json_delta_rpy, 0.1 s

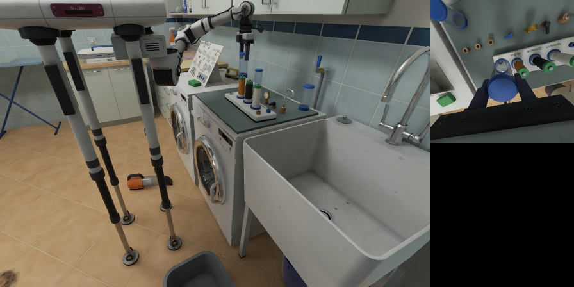R 685 50 1100, 0 0 -100, -3 -100 0, 52. Base. Camera 78 -1023 1307, 31 78 -53, 93 -38 -1

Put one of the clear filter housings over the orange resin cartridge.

{"arm": {"position": {"x": -6.9, "y": -9.7, "z": 9.7}, "grip": 0.38}}
